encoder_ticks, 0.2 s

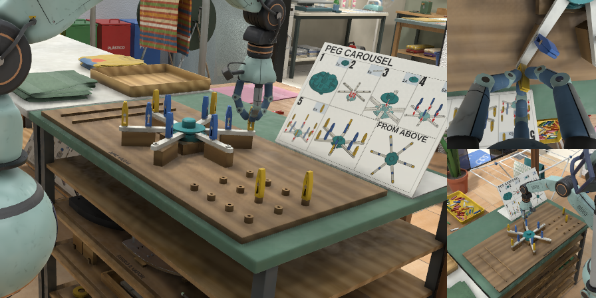R joints -3 44 69 4 57 -56, 620 52 941, 4 7 -100, 54 83 8, 9, tips 0 -8 145, 13 7 146, -12 7 146. Torso joints 285. Base. Camera -295 -907 1302, 62 71 -32, 77 -63 8
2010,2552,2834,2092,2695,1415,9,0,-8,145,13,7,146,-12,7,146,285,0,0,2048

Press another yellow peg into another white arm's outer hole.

2007,2555,2828,2090,2698,1418,0,0,2,139,-10,-2,132,10,0,134,285,0,0,2048
